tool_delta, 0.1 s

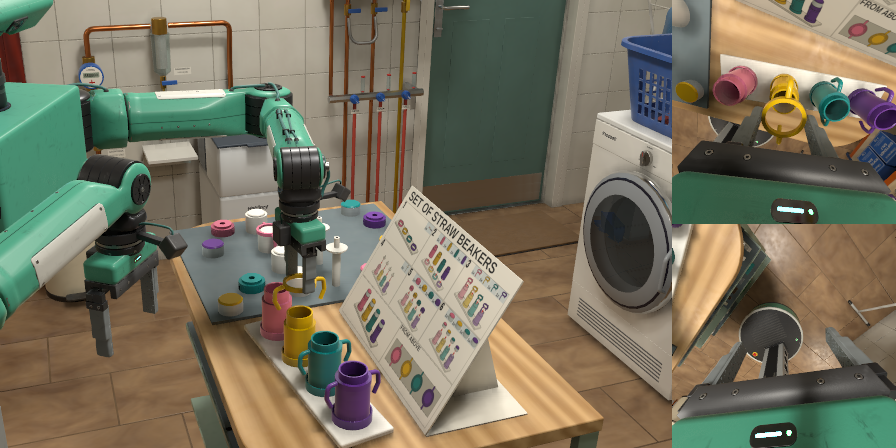R -278 604 988, 0 100 0, -30 0 -95, 110. L -53 695 1300, 1 100 0, 47 0 -88, 59. Base. Camera 873, 1 41 91, 100 -2 0

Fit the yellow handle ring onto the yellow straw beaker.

R500500500 L500500503500500500490 B500500500
